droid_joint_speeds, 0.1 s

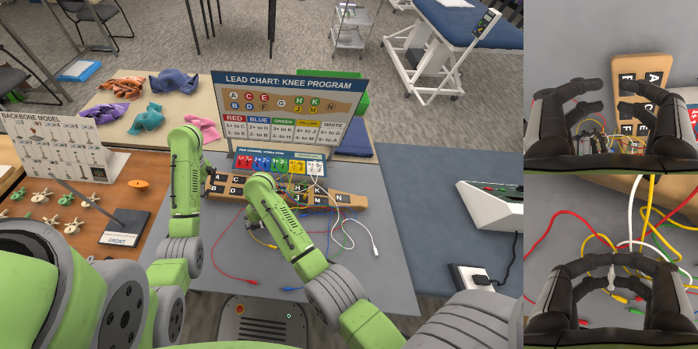R joints -37 -16 65 46 39 -116 142, 411 50 787, 1 0 -100, 40 -92 0, 0, tips 18 -2 130, 18 9 129, -18 10 129, -18 -10 129. L joints 9 1 35 83 105 165 -91, 492 264 871, 0 0 -100, 99 -12 0, 19, tips 18 17 130, 18 -18 130, -18 -18 130, -18 18 130. Torso joints 707. Base. Camera 105 9 1543, 57 6 -82, 11 -99 0

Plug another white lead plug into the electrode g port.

[0.43, -0.52, 0.33, 0.58, 0.34, 0.24, -0.32, 1.00, -0.001, 0.012, -0.008, 0.000, 0.000, 0.000, 0.000, 0.000, 0.000, 0.000, 0.000, 0.000, 0.00, 0.00, 0.01, 0.00, -0.01, 0.00, 0.00, 0.85, 0.000, 0.000, 0.000, 0.000, 0.000, 0.000, 0.000, 0.000, 0.000, 0.000, 0.000, 0.000, -0.001, 0.000, 0.000, 0.00]
